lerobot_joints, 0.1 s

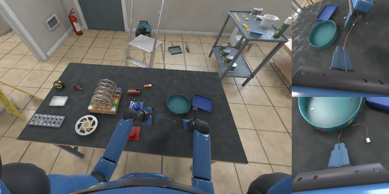R joints 10 -11 109 11 -66 160, 490 -245 821, 56 8 -83, 15 -99 0, 2. L joints -20 0 103 42 -66 92, 480 -75 899, 30 -76 -57, -88 0 -47, 2. Torso joints 695. Base. Camera 103 3 1611, 59 2 -81, 4 -100 0
{"right_j1.pos": 9.5, "right_j2.pos": -10.5, "right_j3.pos": 109.0, "right_j4.pos": 10.9, "right_j5.pos": -65.9, "right_j6.pos": 160.3, "right_grip.pos": 2, "left_j1.pos": -20.1, "left_j2.pos": -0.3, "left_j3.pos": 102.6, "left_j4.pos": 41.9, "left_j5.pos": -65.6, "left_j6.pos": 92.0, "left_grip.pos": 2, "t1.pos": 694.6, "forward.pos": 0.0, "left.pos": 0.0, "turn_left.pos": 0.0}

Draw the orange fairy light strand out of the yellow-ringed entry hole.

{"right_j1.pos": 10.7, "right_j2.pos": -11.2, "right_j3.pos": 109.1, "right_j4.pos": 12.2, "right_j5.pos": -64.8, "right_j6.pos": 158.1, "right_grip.pos": 0, "left_j1.pos": -20.1, "left_j2.pos": -0.3, "left_j3.pos": 102.7, "left_j4.pos": 41.9, "left_j5.pos": -65.6, "left_j6.pos": 92.0, "left_grip.pos": 0, "t1.pos": 694.6, "forward.pos": 0.0, "left.pos": 0.0, "turn_left.pos": 0.0}
